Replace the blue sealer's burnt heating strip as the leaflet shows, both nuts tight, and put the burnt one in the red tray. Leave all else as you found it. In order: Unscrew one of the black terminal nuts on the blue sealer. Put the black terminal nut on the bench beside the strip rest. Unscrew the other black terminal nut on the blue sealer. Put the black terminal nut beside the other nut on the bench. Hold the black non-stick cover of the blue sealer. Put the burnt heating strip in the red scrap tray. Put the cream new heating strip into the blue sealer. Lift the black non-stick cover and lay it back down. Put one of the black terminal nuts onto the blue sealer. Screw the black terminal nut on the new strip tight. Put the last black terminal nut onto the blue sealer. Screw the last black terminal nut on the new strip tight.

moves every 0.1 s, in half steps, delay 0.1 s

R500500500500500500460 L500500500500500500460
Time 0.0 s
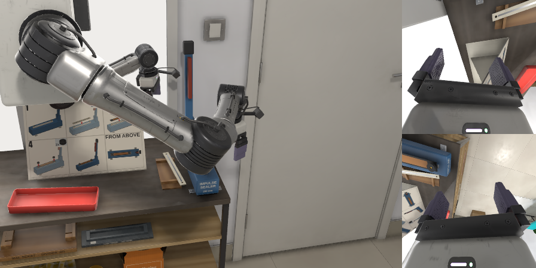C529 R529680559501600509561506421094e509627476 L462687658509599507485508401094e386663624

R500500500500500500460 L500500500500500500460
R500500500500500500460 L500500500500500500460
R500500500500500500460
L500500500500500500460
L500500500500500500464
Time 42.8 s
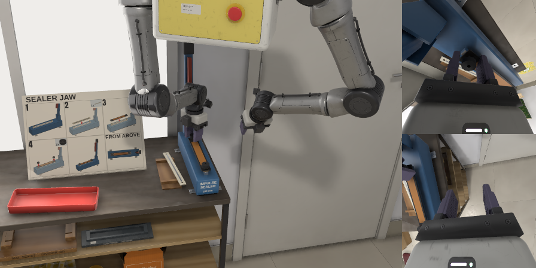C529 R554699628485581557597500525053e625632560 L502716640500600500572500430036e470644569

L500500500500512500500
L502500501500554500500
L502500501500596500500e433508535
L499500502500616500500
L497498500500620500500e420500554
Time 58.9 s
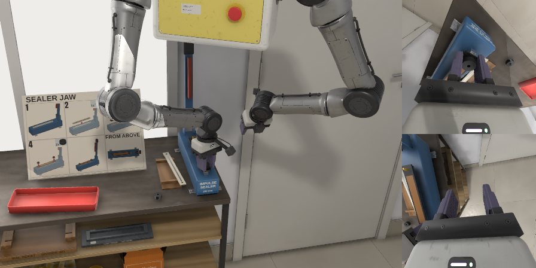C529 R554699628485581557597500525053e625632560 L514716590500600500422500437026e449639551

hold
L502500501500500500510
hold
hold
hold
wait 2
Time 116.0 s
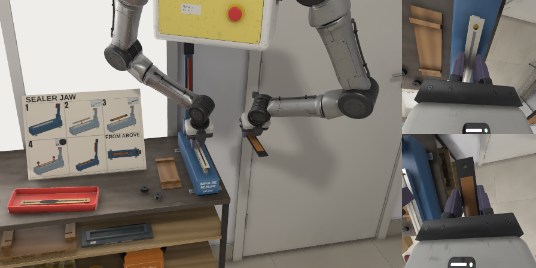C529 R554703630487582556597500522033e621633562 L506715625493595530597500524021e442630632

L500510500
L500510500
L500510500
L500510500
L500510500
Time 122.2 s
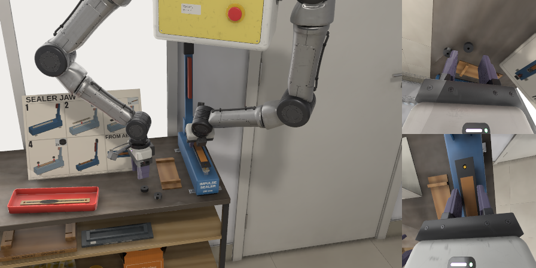C529 R505714627487581556597500523033e579645567 L458720583500600500455500589044e397619589

R500510500
R500510500
R500510500
R498510499
hold
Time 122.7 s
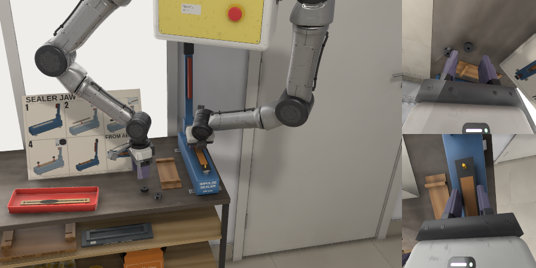C529 R505717627487581556597500523033e578645567 L458720583500600500455500589044e397619589

R500506500
R500500500
hold
hold
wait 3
R500500500500500500519
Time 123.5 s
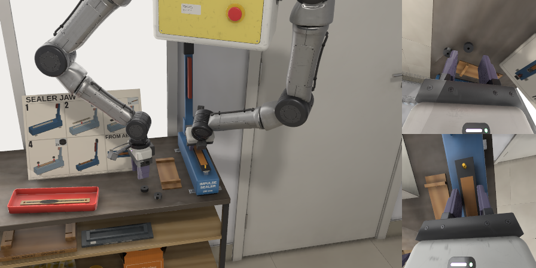C529 R505717627487581556597500523033e577645567 L458720583500600500455500589044e397620589

hold
hold
hold
hold
hold
R500492500 L503504503
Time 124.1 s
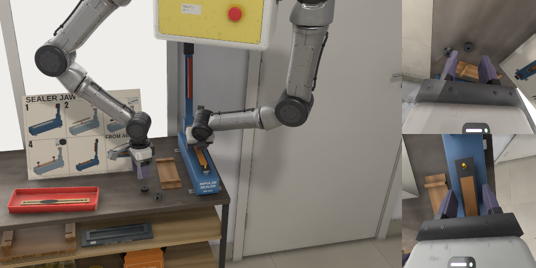C529 R505717627487581556597500523052e577645567 L458720583500600500455500589044e397619589

R500476500 L511516506
R508460499 L515534510
R526450503 L515558507
R556452504 L509568505
R592464510 L506562502
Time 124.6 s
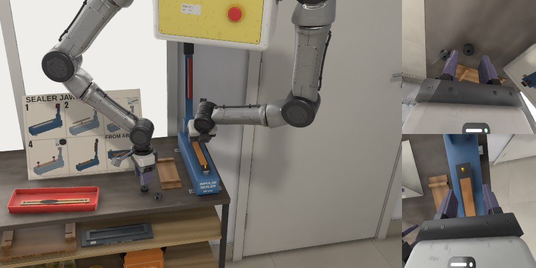C529 R508708627486581556597500523052e582645567 L461729585500600500455500589044e402624589

R622478511 L502546501
R635488514500502500500 L500532500
R634494513 L500522500
R626496512
R608498510
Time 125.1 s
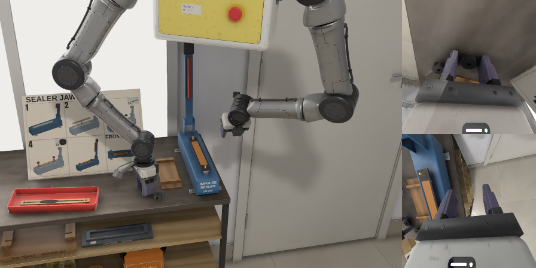C529 R540703630487582556597500522052e609639565 L461738585500600500455500589044e409629588

R579498507
R547500505
hold
R504500501 L498500499
hold
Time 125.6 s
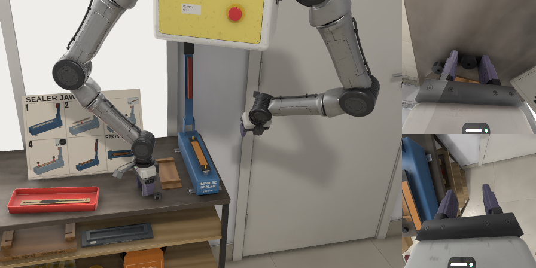C529 R555703632487582556597500522052e622633563 L461738585500600500455500589044e409629588

hold
L500500500500500500472
hold
hold
hold
hold
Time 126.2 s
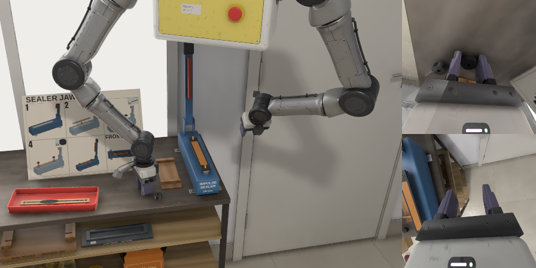C529 R555703632487582556597500522052e622633564 L461738585500600500455500589027e409629588

hold
L500494500
L500478500
L504458501500496500500
L512436502500488500500
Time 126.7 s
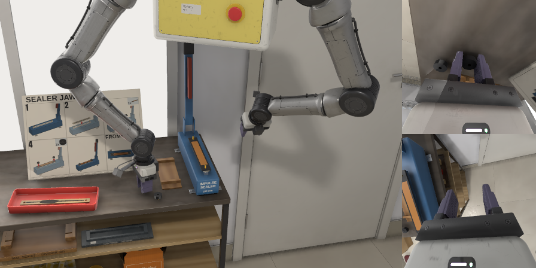C529 R555703632487582556597500522052e622633564 L461735585500600500455500589026e408628588

L529426503500472500500e474480497
L547430505500454500500
L563442508500440500500
L573456508500430500500
L577466506500426500500
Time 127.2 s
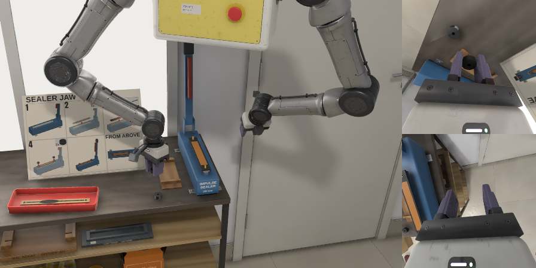C529 R554703632487582556597500522052e622633564 L472719586500600499426500567026e404625585

L579474507502426501500
L579476507502426501500e557532449
L578476509500426500500
L576476508500426500500
L576478508500426500500
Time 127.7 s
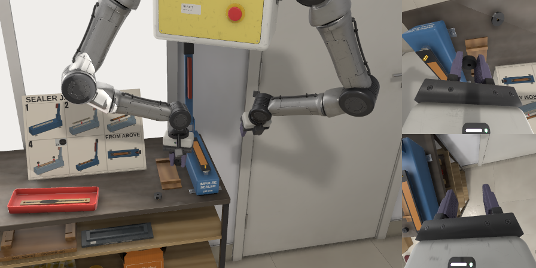C529 R554703632487582556597500522052e622633564 L492712588500600499400500506026e417633571

L577478506500428500500
L575480509502430501500e583518449
L566488507502436501500e578514458
L552502506500450500500
L533514504500468500500
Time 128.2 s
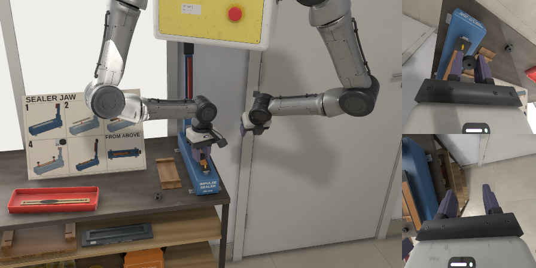C529 R555703632487582556597500522052e622633564 L511707590500600499416499446026e438639557

L514522501500484500500
R500500500 L504522501
hold
L500504500
hold
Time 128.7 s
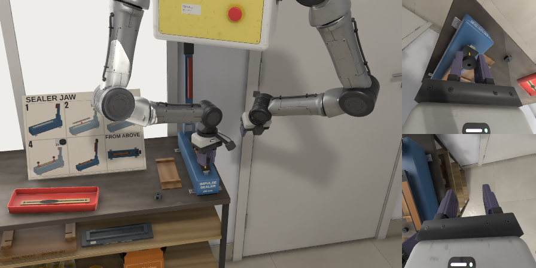C529 R555703632487582556597500522052e622633563 L514712591500600499422499438026e445640555

hold
hold
L499500502
L499502502
L499504502
L500506500
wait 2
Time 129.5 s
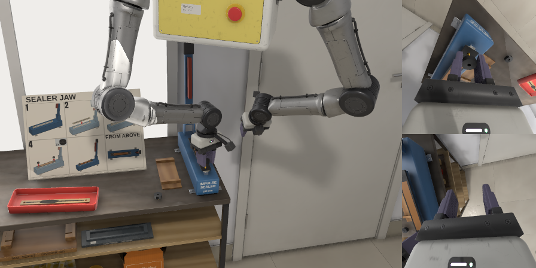C529 R555703632487582556597500522052e622633563 L513712591500600499422499438026e445640555

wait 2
L499500502
L499502502
L499506502
L500510500
L500512500
L502512501
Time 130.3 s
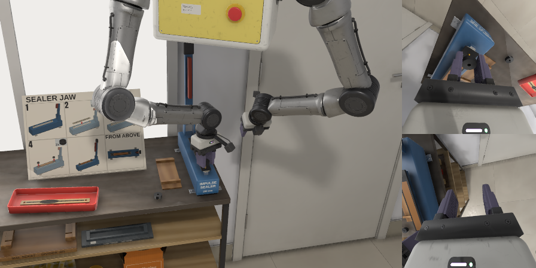C529 R555703632487582556597500522052e622633563 L513714591500600499422499438026e445640556

L502512501
L500510500
L500500500
hold
hold
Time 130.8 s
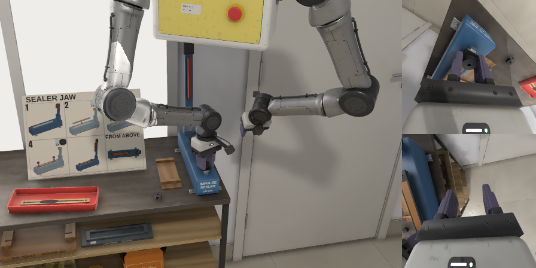C529 R555703632487582556597500522052e622633563 L513715591500600499422499438026e446640556

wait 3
L500500500501546498500
L503502500501590498500
L503502500501612498500e466512586
L503502500501612498500
L503502500501612498500
